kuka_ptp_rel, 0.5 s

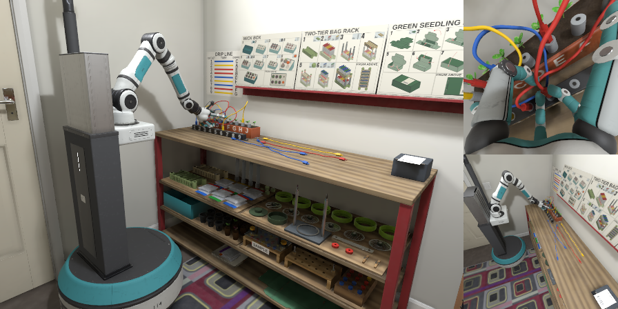R joints -12 33 114 -144 26 -28, 740 87 847, 82 -9 -56, -56 -4 -82, 21, tips 0 -18 132, 113 -36 129, 12 15 132, -12 15 132, -117 -38 124. Torso joints 563. Base. Camera -622 -1312 1173, 71 65 -27, 68 -74 2

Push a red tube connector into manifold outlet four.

PTP_REL {A1 0.10, A2 -0.78, A3 -1.50, A4 10.32, A5 -6.37, A6 -12.66}
GRIP(18.0)
SET_middle({middle_x -1.1, middle_y -0.3, middle_z -0.1})
SET_ring({ring_x 1.2, ring_y 0.4, ring_z 1.1})
SET_little({little_x 0.2, little_y -0.3, little_z -0.9})
